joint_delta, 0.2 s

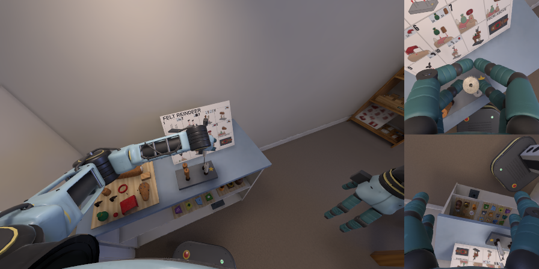R joints 123 108 -116 136 -93 101 75, 303 -381 305, 0 1 -100, -71 71 1, 112, tips 19 -66 131, 19 66 131, -19 66 131, -19 -66 131. L joints 52 28 -68 109 27 -88 155, 524 53 236, 57 -3 -82, -6 -100 0, 0, tips 19 11 128, 19 -5 126, -19 -18 131, -19 16 131. Torso joints 786. Base. Camera 132 10 726, 67 10 -73, 14 -99 0

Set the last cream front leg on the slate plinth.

Rt500500500i500500500m500500500r500500500 L493499497490497509499500t500499500i500501500m500514495r500487494 B500500500
